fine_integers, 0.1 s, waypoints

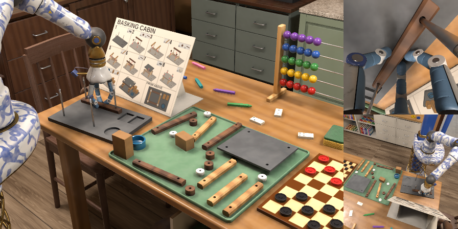R 514 -81 33, -6 0 -100, 98 -17 -6, 21, tips 0 -26 147, 12 9 145, -12 9 145. Base. Camera -806 -999 840, 79 37 -48, 41 -91 -4
51388,-8128,3279,-23760,-19918,724,2132,0,-2621,14699,1229,871,14500,-1192,860,14541,0,0,0

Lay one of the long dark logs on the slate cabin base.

51403,-8126,3331,-23913,-19926,814,3008,0,-3080,14662,1789,1138,14493,-1784,1119,14535,0,0,0
